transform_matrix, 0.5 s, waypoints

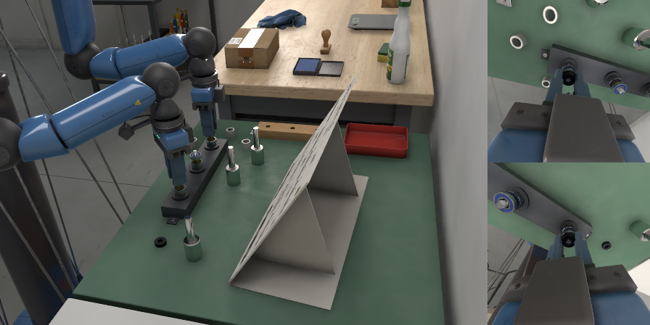R 355 -6 87, 0 0 -100, 66 -75 0, 24. L 363 214 87, 0 -1 -100, 7 -100 1, 23. Base. Camera 744 -810 669, -23 81 -54, 97 24 -7
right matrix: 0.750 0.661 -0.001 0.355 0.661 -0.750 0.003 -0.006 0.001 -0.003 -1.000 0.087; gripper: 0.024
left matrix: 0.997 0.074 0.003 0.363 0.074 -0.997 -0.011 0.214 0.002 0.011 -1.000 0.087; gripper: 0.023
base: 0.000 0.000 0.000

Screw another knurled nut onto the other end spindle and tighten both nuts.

right matrix: 0.932 -0.361 -0.002 0.356 -0.361 -0.932 0.004 -0.006 -0.003 -0.003 -1.000 0.088; gripper: 0.000
left matrix: 0.522 -0.853 0.001 0.363 -0.853 -0.522 0.002 0.215 -0.002 -0.002 -1.000 0.087; gripper: 0.000
